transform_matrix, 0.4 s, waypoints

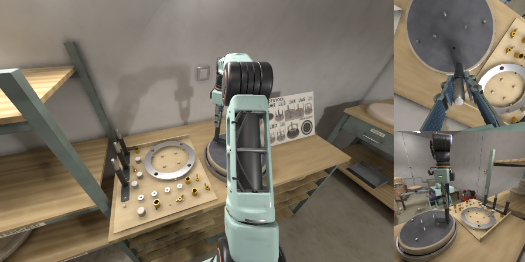R 602 -208 227, 1 1 -100, -71 70 0, 25. Base. Camera 3 108 680, 75 -25 -61, -31 -95 0
matrix: -0.702 -0.712 0.014 0.602 -0.712 0.702 0.009 -0.208 -0.016 -0.004 -1.000 0.227; gripper: 0.025
base: 0.000 0.000 0.000

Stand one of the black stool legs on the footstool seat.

matrix: -0.702 -0.712 0.014 0.601 -0.712 0.702 0.008 -0.208 -0.016 -0.004 -1.000 0.217; gripper: 0.001
